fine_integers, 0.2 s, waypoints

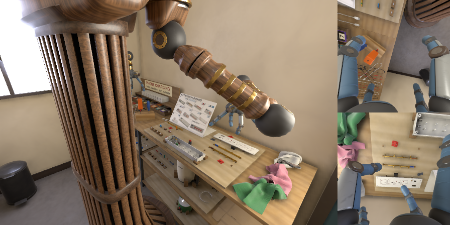R 541 -399 226, -1 0 -100, 79 61 -1, 83, tips 0 -58 179, 146 0 157, 0 45 179, -146 0 157. L 452 479 345, 0 0 -100, -67 -75 0, 195, tips 0 110 179, 110 0 179, 0 -110 179, -110 0 179. Camera -393 -626 677, 72 58 -37, 63 -78 0
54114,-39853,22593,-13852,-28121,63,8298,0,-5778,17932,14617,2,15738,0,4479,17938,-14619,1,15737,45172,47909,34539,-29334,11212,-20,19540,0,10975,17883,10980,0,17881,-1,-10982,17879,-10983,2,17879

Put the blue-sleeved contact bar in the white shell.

55034,-39028,20783,-15576,-27278,-25,6024,0,-4462,17882,14574,2,15771,0,3178,17889,-14575,1,15770,45173,47911,34529,-29337,11217,-21,19540,0,10975,17883,10980,0,17881,-1,-10982,17879,-10983,2,17879
